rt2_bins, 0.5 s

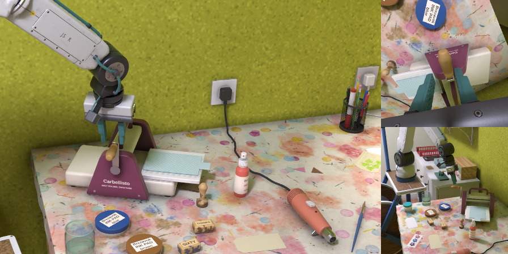R 455 -532 215, 22 -14 -97, 54 84 0, 34. Camera -839 -72 945, 79 -41 -45, -44 -90 5

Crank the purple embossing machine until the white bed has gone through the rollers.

0 137 125 96 124 122 127 190
